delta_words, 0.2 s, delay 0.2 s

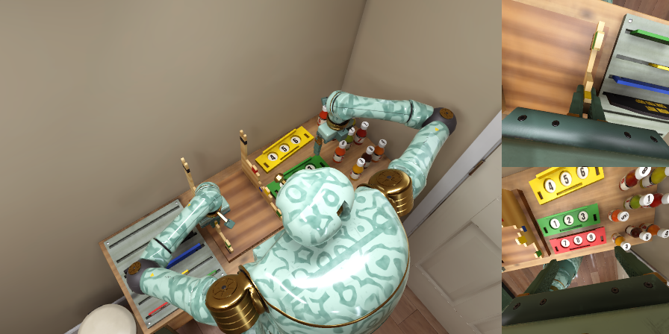R 258 1137 736, -1 100 -1, 83 1 56, 104. L -138 1294 513, 0 100 0, -83 0 -56, 9. Base. Camera 2168, -1 87 49, 100 1 0

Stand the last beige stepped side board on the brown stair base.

R right 0 L left 2 down 6 away 1 tipaway 1 close 9 B500500500
